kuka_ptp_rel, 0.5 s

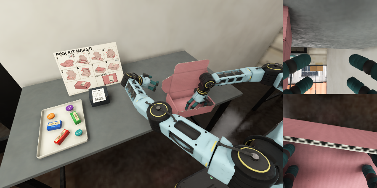R joints 82 20 -97 89 -97 81 159, 464 -31 15, 0 0 -100, -2 100 0, 102, tips 19 -59 131, 19 59 131, -19 59 131, -19 -59 131. L joints 78 27 -78 27 -40 74 1, 674 177 130, 23 -84 -50, 97 26 1, 47, tips 19 32 115, 19 -32 116, -19 -32 115, -19 32 116. Torso joints 641. Base. Camera 72 515 701, 66 -27 -70, -38 -92 0

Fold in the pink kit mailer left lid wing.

R: PTP_REL {A1 -0.02, A2 0.10, A3 0.00, A4 0.00, A5 0.02, A6 -0.05, A7 -0.10}
R: GRIP(101.3)
R: SET_middle({middle_x 0.0, middle_y -0.8, middle_z 0.9})
L: PTP_REL {A1 -3.68, A2 16.51, A3 -0.63, A4 31.21, A5 -1.38, A6 -9.95, A7 7.48}
L: GRIP(47.2)
